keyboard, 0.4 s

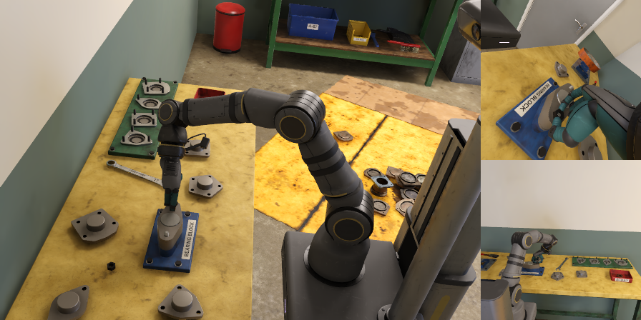R -80 769 864, 0 100 -3, -1 -3 -100, 5, tips 15 26 90, 16 51 92, 5 37 55. Base. Camera 836, 6 58 81, 99 -11 0

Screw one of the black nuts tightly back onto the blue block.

> d1 f1 w2 e45 x5 middle 0 1 -1
